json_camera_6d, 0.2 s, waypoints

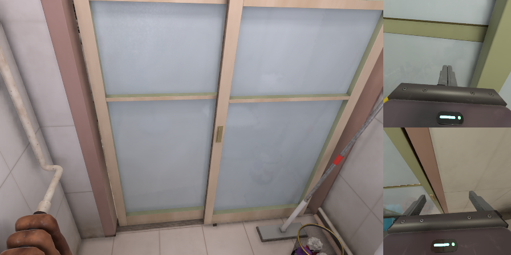R -610 -429 1224, 9 93 -35, -99 5 -14, 109. L 379 -474 1097, 27 55 -79, -96 12 -25, 0. Camera 1556, 4 -83 -56
{"right": {"position": [-0.610, -0.429, 1.224], "rotation": [0.111, -0.362, -0.926, -0.990, 0.046, -0.137], "gripper": 0.109}, "left": {"position": [0.379, -0.474, 1.097], "rotation": [0.043, -0.825, -0.564, -0.961, 0.121, -0.250], "gripper": 0.000}}

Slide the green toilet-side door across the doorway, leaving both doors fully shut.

{"right": {"position": [-0.609, -0.427, 1.222], "rotation": [0.112, -0.359, -0.926, -0.989, 0.047, -0.138], "gripper": 0.109}, "left": {"position": [0.431, -0.475, 1.107], "rotation": [0.044, -0.824, -0.564, -0.936, 0.164, -0.312], "gripper": 0.005}}
